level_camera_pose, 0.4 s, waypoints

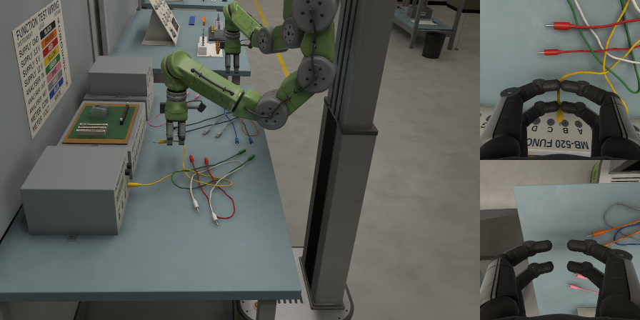R -3 687 1992, 0 100 0, 6 0 -100, 20, tips 18 -18 131, 18 18 130, -18 18 130, -18 -18 130. L -171 706 1349, -4 100 -2, 16 -2 -99, 0, tips 18 8 131, 18 -7 132, -18 -8 131, -18 9 131. Base. Camera 781, 2 49 87, 100 -5 0
R499672748500600500506500400020t500500500i500500500m500500500r500500500 L457676587496600498516498401000t500500500i500500500m500500500r500500500 B500500500

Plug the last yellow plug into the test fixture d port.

L448686598495600499504500400000t500495497i500507495m500506497r500494497
